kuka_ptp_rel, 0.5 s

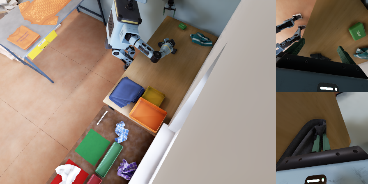R joints 88 50 -85 95 115 -62 14, 455 -155 47, -21 65 -73, -20 70 68, 7. L joints 112 30 -86 76 101 -87 -67, 574 149 181, -9 -23 -97, 93 -38 0, 110. Torso joints 437. Base. Camera -30 -1452 1725, 4 39 -92, 99 -17 -3

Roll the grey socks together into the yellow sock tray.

R: PTP_REL {A1 -3.63, A2 -1.75, A3 3.38, A4 -9.30, A5 8.34, A6 -6.71, A7 -14.19}
R: GRIP(6.9)
L: PTP_REL {A1 0.00, A2 0.04, A3 0.00, A4 0.07, A5 0.00, A6 0.01, A7 0.03}
